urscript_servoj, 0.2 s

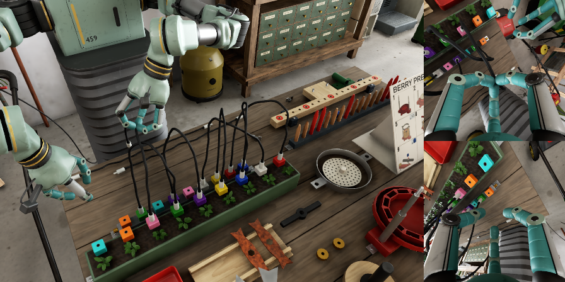R joints 91 40 -90 76 -106 101 -15, 577 -229 219, -4 27 -96, -95 -32 -5, 37, tips 0 -27 146, 23 13 146, -23 13 146. L joints 87 15 -70 86 -116 99 -52, 529 -62 298, 0 -47 -88, -3 -88 47, 3, tips 0 11 133, 6 -5 132, -9 -6 133. Torso joints 371. Base. Camera 1106 -185 802, -62 36 -70, 51 86 0
servoj([1.5963, 0.7021, -1.5684, 1.3250, -1.8563, 1.7661, -0.2659]) # right
rq_move(188) # right
set_thumb([0.000, -0.027, 0.146]) # right
set_index([0.023, 0.013, 0.146]) # right
set_middle([-0.023, 0.013, 0.146]) # right
servoj([1.5131, 0.2682, -1.2270, 1.4978, -2.0181, 1.7223, -0.9033]) # left
rq_move(249) # left
set_thumb([0.000, 0.011, 0.133]) # left
set_index([0.006, -0.005, 0.132]) # left
set_middle([-0.009, -0.006, 0.133]) # left
set_torso([0.371])
set_base([0.000, 0.000, 0.0000])

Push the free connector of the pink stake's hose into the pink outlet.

servoj([1.6100, 0.8782, -1.5573, 1.6005, -1.8512, 1.7970, -0.1384]) # right
set_index([0.023, 0.014, 0.146]) # right
servoj([1.5048, 0.2458, -1.2083, 1.4861, -2.0475, 1.7419, -0.6783]) # left
rq_move(255) # left
set_thumb([0.000, 0.003, 0.128]) # left
set_index([-0.001, 0.001, 0.126]) # left
set_middle([0.001, 0.001, 0.126]) # left
set_base([0.000, 0.000, -0.0004])
